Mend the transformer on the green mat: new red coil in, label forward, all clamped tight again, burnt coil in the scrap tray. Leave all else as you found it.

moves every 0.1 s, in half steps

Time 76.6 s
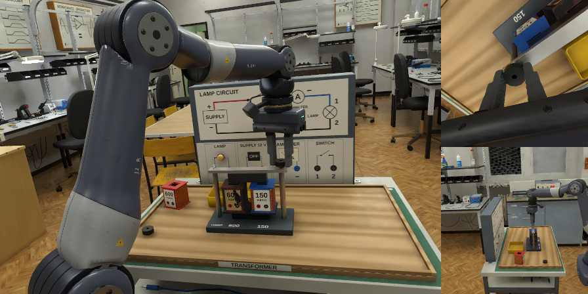C516 R530565434500600501412500547027e472490374

R499500499500388500500
R500500497500388500500
R500500497499388499500
R500500497499386499500
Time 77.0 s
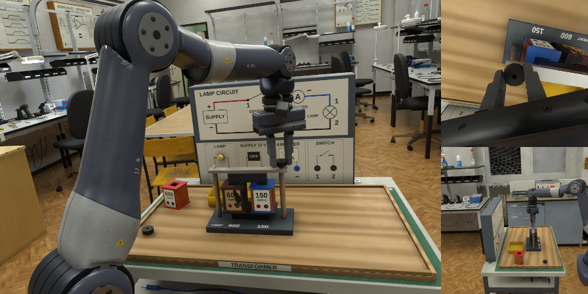C516 R530565434500600501406500466027e472490374

R499498499500386500500
R499498499500386500500
R499498499500386500500
R499498499500386500500
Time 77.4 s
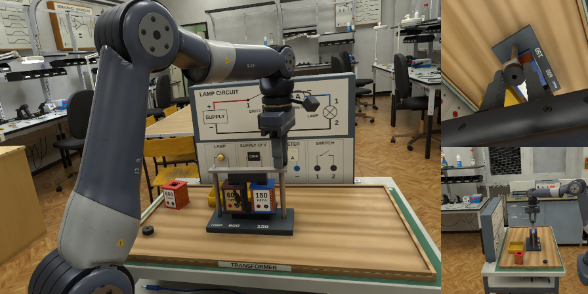C516 R530565434500600501464501407027e472490374

R501498499500386500500
R501498499501386499500
R501498499501396499500
R499498499500436500500
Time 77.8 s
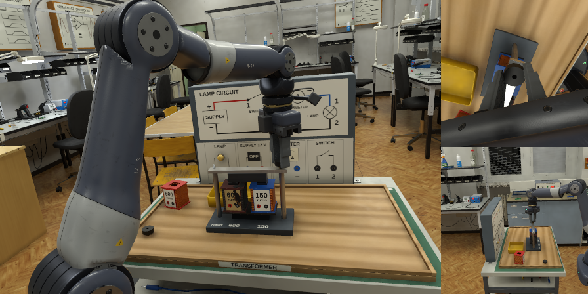C516 R530565434500600501544501410027e472490374

R499498499500476500500
hold
hold
R500498500500506500509
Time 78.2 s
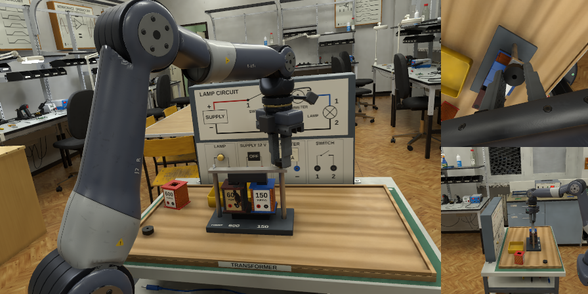C516 R530565434500600501553501415027e472490374

R500498500500518500500
R500500497500556500500
R500500497500592500500
R499498499500610500500
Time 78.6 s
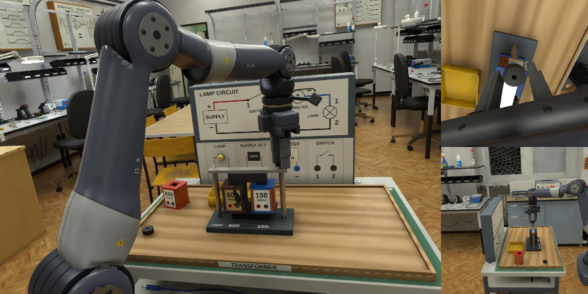C516 R530565434500600501517501401036e472490374

R499498499500614500500
R499500499500612500500
R501500499500614500500
R500500500500614500500
